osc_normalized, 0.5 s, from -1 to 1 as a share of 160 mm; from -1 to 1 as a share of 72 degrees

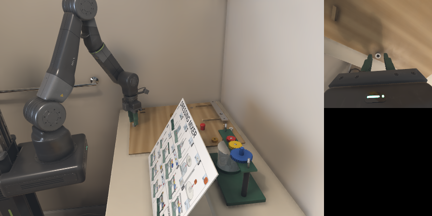R 407 181 37, 0 0 -100, 42 -91 0, 33. Base. Camera 332 -893 632, 19 88 -44, 97 -23 -5

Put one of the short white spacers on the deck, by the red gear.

[0.002, -0.004, -0.085, 0.000, 0.000, 0.000, 0.76, 0.000, 0.000, 0.000]
